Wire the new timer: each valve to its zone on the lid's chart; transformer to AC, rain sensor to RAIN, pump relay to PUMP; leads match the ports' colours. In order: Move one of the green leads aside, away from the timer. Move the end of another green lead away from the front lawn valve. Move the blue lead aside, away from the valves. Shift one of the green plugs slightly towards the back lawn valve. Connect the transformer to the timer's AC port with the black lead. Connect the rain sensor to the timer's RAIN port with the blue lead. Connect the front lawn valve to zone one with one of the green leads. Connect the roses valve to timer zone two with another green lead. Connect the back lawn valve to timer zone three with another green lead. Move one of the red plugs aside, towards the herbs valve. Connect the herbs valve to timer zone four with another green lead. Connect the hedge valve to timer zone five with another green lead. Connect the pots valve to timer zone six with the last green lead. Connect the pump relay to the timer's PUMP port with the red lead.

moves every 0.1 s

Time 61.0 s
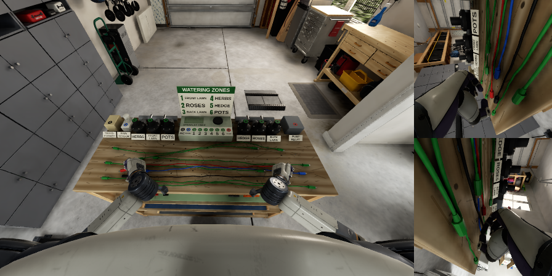C554 R596657308579562498502500600001t518537606i518561609m506544564r490541557l478541551e617614227 L414651311421561502498500400010t517470607i518435608m506456575r490460566l479461560e400624221 E500553

R521494500t502515491i504480488r500501498
R519497500t501513492i503483490m500501498r500501499l500501499
R515498500m500501500r500502500
R508500499
hold
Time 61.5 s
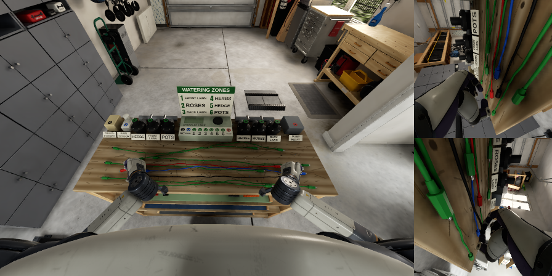C554 R605655308579561498502500600001t518536606i521560609m507545561r490543555l478542550e622608225 L414651311421561502498500400010t517470607i518435608m506456575r490460566l479461560e400624221 E500553

hold
hold
L500508499
L500516498
L500519498
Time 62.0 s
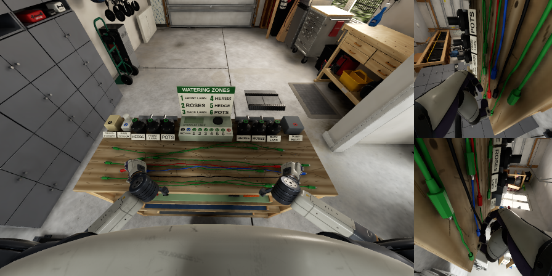C554 R605655308579561498502500600001t517536606i521560609m507546562r490544555l478542550e622608225 L414653310421561501498500400010t517470607i518435608m506456575r490460566l479461560e400624220 E500553

L500517499
L500515500
L500512501
L500507504
L500503507
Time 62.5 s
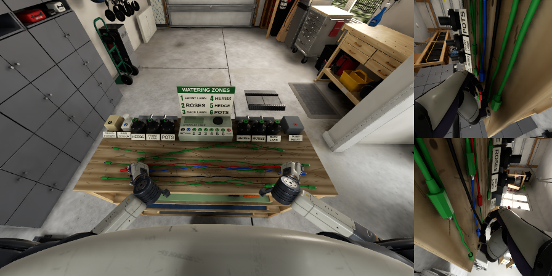C554 R605655308579561498502500600001t517536606i521560609m507546562r490544555l478542550e622608225 L413661310421561501498500400010t517470607i518435608m506456575r490460566l479461560e401624219 E500553

L500501511
L500500512
L500502509
Rt503514492m500499501l500500501 L500504504t500495500i500505500e498500505
L500507500
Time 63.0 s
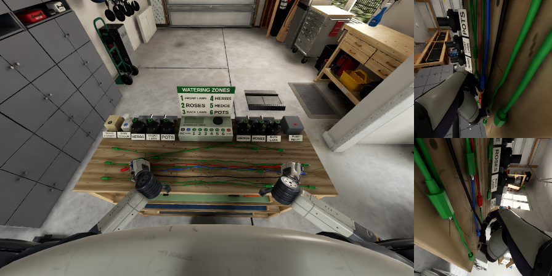C554 R605655308579561498502500600001t517536606i521560609m507545562r490544555l478542550e622608225 L414662315421561502498500400008t517470607i518436608m506456575r490460566l479461560e402626223 E500553

L500507497i501505500
L500506497i501506499
hold
Lt501499500i501507499
Lt501503500
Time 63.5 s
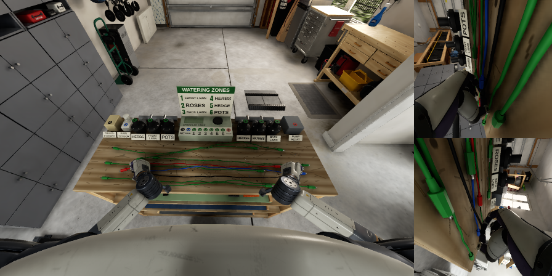C554 R605656308579561498502500600001t518536606i521560609m507545562r490544556l478542551e622608225 L413662315421561503498502400003t517466607i518438609m506456574r490460566l479461560e402626223 E500553

Lt501502500i501502499
Lt502489494i503513492m500500498r500500498l500500499
Lt503478486i505522484m500500497r500500497l500500497
Rt504514492 Lt505472480i507527478m500500497r500500497l501500497
Lm500500497r500500497
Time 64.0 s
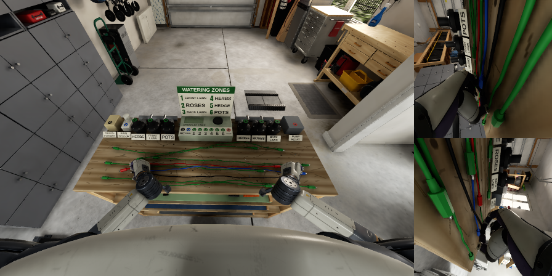C553 R605655308579561498502500600001t518536606i521560609m507545562r490544556l478542551e622608226 L413662315421561502498501400002t518465605i518440608m506456572r490460564l478461558e402625223 E500553

Lm500500497r500500497l501499498
Lm500500497r500500497l501500498
Li507528478m500500497r500500497l500500498
Lt504473480m500500497r500500497l500500498
hold
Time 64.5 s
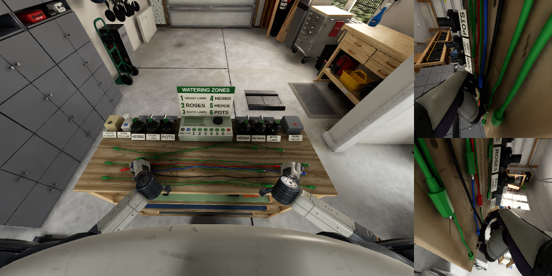C553 R605655308579561498502500600001t520536606i521559609m507545562r490544556l478542551e622608226 L413662315421561502498501400001t517464605i518439608m506456567r490460559l479460554e402625223 E500553

Lm500500497r500499498l500499498
hold
hold
R497494501 L500500499t505473479m500499498r499499499l500499499
R494484502 L500492499
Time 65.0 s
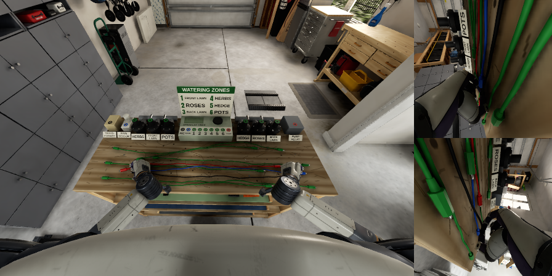C553 R604655308579561498502500600001t520536606i521559609m507545562r490544556l478542551e622608226 L414662315421562502498501400001t517463606i518439608m506456564r490459557l479459552e402625223 E500553

R488474503500500501500 L498479502500499498500
R480468504500499502500 L496469505502498496500t503476482i506526481r500499499l500499499
R471467506499499506500e491511517 L492465508504496492500t502480486i505523485m501499498r500499498l500499498
R464468509498498511500 L488468510506494488500t501484489i504520488r500499498
R459471511497497515500 L484471513507493486500t501487492i503516491r500499499
